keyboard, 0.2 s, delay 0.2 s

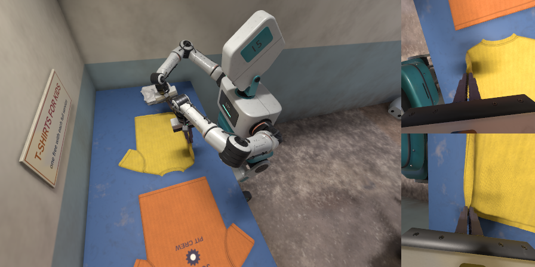R -101 819 894, 33 94 9, -90 35 -25, 5. L 3 747 593, 17 99 5, -95 17 -26, 5. Base. Camera 858, 6 76 65, 100 -8 0

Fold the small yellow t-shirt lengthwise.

R> x4 L> a1 z2
